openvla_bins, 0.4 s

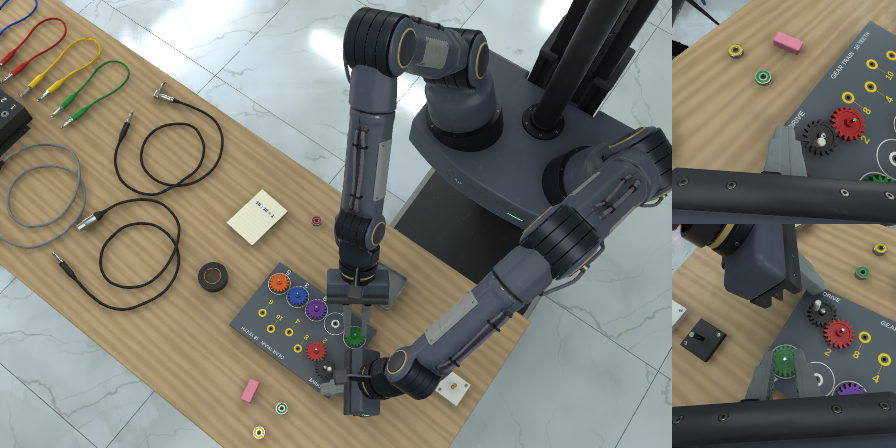R 37 195 1303, -2 85 52, -100 -2 -1, 19. L -14 307 1287, -62 29 73, 2 -92 39, 0. Base. Camera 1338, 1 -39 -92

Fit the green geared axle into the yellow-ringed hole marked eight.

127 130 133 128 128 128 45 128 128 128 128 128 128 1 128 128 128
